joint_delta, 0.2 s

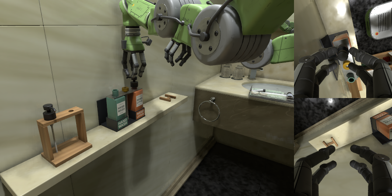R joints 7 -24 86 69 59 -146 -13, 513 -248 234, 32 -4 -95, 40 91 10, 29, tips 18 -23 147, 18 23 147, -18 22 147, -18 -22 146. L joints -27 39 52 15 49 -134 59, 599 -62 202, 0 0 -100, -96 29 0, 22, tips 19 19 147, 18 -19 147, -18 -19 147, -18 20 147. Torso joints 774. Base. Camera 67 532 386, 58 -74 -35, -79 -61 -1

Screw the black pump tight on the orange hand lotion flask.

R500500505496503497503500t500500500i500500500m500499499r500500500 L499490493496477534638501t500500500i500500500m500500501r500500500 T498 B500500500
